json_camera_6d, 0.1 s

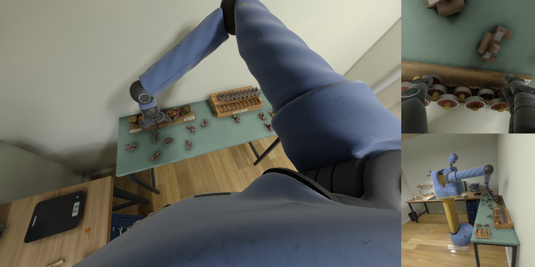R -280 -65 852, -21 15 97, -92 30 -25, 152, tips 0 -89 177, 15 90 178, -15 89 178. Base. Head -16 57. Camera 1525, 0 -54 -84
{"arm": {"position": [-0.280, -0.065, 0.852], "rotation": [0.327, 0.942, -0.077, -0.921, 0.300, -0.248], "gripper": 0.152, "thumb": [0.000, -0.089, 0.177], "index": [0.015, 0.090, 0.178], "middle": [-0.015, 0.089, 0.178]}, "base": [0.000, 0.000, 0.000], "head": [-0.278, 0.995]}

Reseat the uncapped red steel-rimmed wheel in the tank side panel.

{"arm": {"position": [-0.281, -0.062, 0.855], "rotation": [0.327, 0.942, -0.076, -0.921, 0.300, -0.250], "gripper": 0.152, "thumb": [0.000, -0.091, 0.177], "index": [0.015, 0.090, 0.178], "middle": [-0.015, 0.089, 0.178]}, "base": [0.000, 0.000, 0.000], "head": [-0.277, 0.994]}
